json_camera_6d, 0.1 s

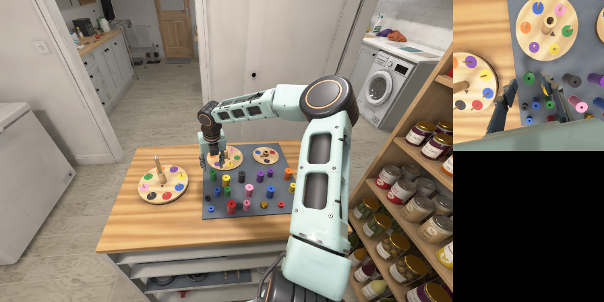R -60 60 852, -4 63 77, 97 -17 18, 60. Base. Camera 1581, 0 -76 -65
{"arm": {"position": [-0.060, 0.060, 0.852], "rotation": [-0.248, -0.755, 0.608, 0.968, -0.169, 0.184], "gripper": 0.060}, "base": [0.000, 0.000, 0.000]}

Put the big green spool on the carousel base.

{"arm": {"position": [-0.060, 0.062, 0.854], "rotation": [-0.247, -0.755, 0.608, 0.968, -0.170, 0.183], "gripper": 0.060}, "base": [0.000, 0.000, 0.000]}
